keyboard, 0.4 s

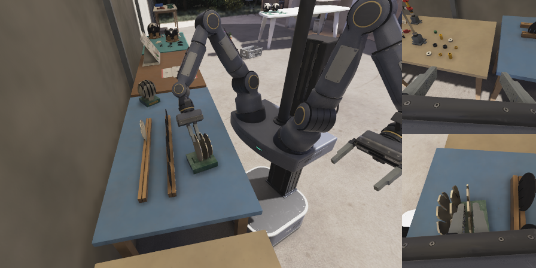R -61 547 676, 25 73 -64, -93 0 -36, 12. L 395 448 373, -79 47 -38, -37 13 92, 110. Base. Camera 694, -4 61 79, 100 7 0

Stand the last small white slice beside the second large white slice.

R> a12 r27 w30
